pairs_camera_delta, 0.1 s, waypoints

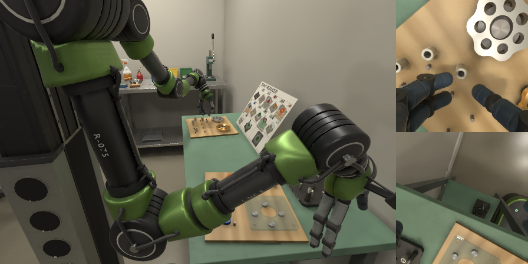R 289 181 417, 20 89 40, -84 37 -40, 126, tips 0 -75 146, 12 74 147, -12 74 147. L 54 -120 1339, 3 91 41, 84 20 -50, 20, tips 0 19 145, 12 -18 147, -12 -18 146. Base. Camera 515, -3 -91 -41

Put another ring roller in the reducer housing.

R: position x=+0 y=+0 z=+0 rotation rx=-0.1 ry=-0.8 rz=-0.1 thumb thumb_x=+0 thumb_y=+0 thumb_z=+0 index index_x=+0 index_y=+0 index_z=+0 middle middle_x=+0 middle_y=+0 middle_z=+0 | L: position x=+3 y=+4 z=+5 grip=+1 thumb thumb_x=+0 thumb_y=+0 thumb_z=+0 index index_x=+0 index_y=+0 index_z=+0 middle middle_x=+0 middle_y=+0 middle_z=+0 | base forward=+0 left=+0 turn_left=+0.0
